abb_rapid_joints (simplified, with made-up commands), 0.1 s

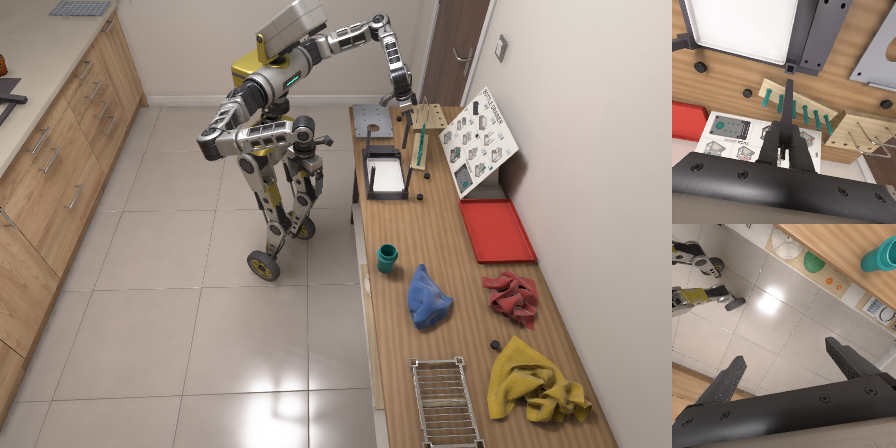R joints 112 68 -93 97 -80 106 -47, 420 -371 282, 0 0 -100, 97 -23 0, 110. L joints 116 37 -118 95 89 -76 88, 530 219 210, 29 18 -94, -54 84 0, 13. Torso joints 467. Base. Camera 1000 -1190 1238, -32 57 -76, 85 52 3
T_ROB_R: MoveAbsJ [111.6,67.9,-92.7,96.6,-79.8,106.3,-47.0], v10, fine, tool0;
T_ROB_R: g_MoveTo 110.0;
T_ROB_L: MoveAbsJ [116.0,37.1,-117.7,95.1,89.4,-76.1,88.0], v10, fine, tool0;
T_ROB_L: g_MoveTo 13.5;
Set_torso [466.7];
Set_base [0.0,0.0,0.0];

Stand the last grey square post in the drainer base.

T_ROB_R: MoveAbsJ [111.6,68.0,-92.7,96.6,-79.8,106.3,-47.0], v10, fine, tool0;
T_ROB_L: MoveAbsJ [114.3,36.7,-118.0,95.9,87.9,-74.8,90.0], v150, fine, tool0;
T_ROB_L: g_MoveTo 0.5;
